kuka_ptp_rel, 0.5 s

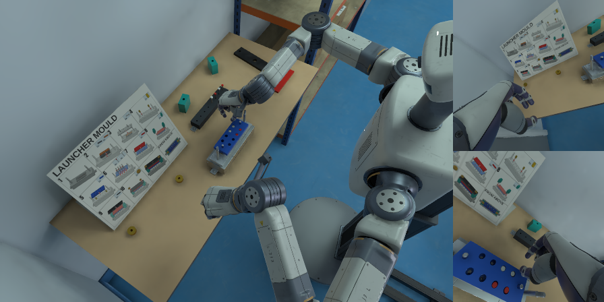R joints 86 28 -93 104 48 -84 90, 580 -63 122, 0 1 -100, 98 -18 0, 9, tips 15 30 125, 16 63 126, 6 44 74, -10 40 66, -21 39 60. L joints 73 81 -55 133 70 -84 55, 449 319 243, -1 0 -100, -100 -9 1, 23, tips 14 -28 125, 24 -65 125, 6 -66 126, -10 -40 66, -22 -39 60. Torso joints 664. Base. Camera 324 591 1045, 19 -48 -86, -93 -37 0

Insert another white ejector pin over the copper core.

R: PTP_REL {A1 -1.85, A2 3.69, A3 0.11, A4 -16.60, A5 2.45, A6 13.16, A7 -15.91}
R: GRIP(8.4)
L: PTP_REL {A1 -0.55, A2 0.26, A3 -0.35, A4 0.28, A5 -0.59, A6 0.66, A7 0.26}
L: GRIP(22.9)
SET_torso({t1 4.4})
